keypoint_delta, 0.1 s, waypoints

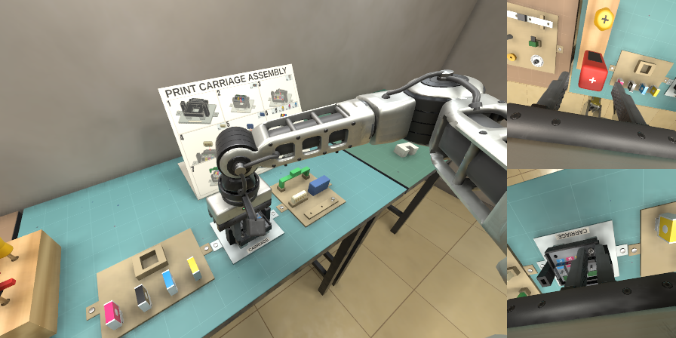R -24 395 259, 0 100 0, -84 0 -54, 14. L -396 204 120, 0 100 0, 84 0 54, 64. Base. Camera 452, 0 65 76, 100 0 0

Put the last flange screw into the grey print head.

R503471502500500498500500498 L500500500500501499499500500 B501500500
